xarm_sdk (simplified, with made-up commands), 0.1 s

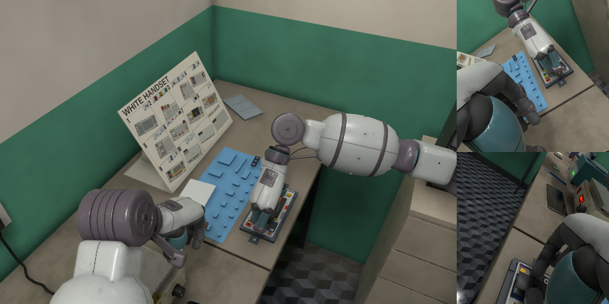R 562 -427 19, 0 5 -100, 6 100 5, 7, tips 24 38 134, 27 76 135, 9 55 81. L 641 -190 154, 0 0 -100, -2 100 0, 30, tips 21 -33 153, 30 -83 155, 6 -83 154. Base. Camera 368 145 786, 35 -66 -66, -88 -47 0
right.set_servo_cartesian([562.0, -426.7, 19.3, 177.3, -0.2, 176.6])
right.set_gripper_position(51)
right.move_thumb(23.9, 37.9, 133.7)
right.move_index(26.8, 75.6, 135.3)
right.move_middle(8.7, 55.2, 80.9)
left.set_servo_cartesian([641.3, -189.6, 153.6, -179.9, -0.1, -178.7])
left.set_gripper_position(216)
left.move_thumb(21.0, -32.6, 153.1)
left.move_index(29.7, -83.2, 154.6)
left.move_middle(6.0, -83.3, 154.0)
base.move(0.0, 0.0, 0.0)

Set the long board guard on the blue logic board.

right.set_servo_cartesian([563.5, -425.1, 15.3, 177.8, 0.1, 175.6])
right.set_gripper_position(0)
right.move_thumb(24.2, 41.8, 132.3)
right.move_index(26.5, 72.1, 134.1)
right.move_middle(8.8, 55.3, 80.9)
left.set_servo_cartesian([641.4, -189.9, 153.3, -179.9, -0.1, -178.7])
left.move_thumb(21.0, -32.7, 152.6)
left.move_index(29.7, -83.3, 154.2)
left.move_middle(6.0, -83.5, 154.1)
base.move(-0.1, 0.0, 0.0)
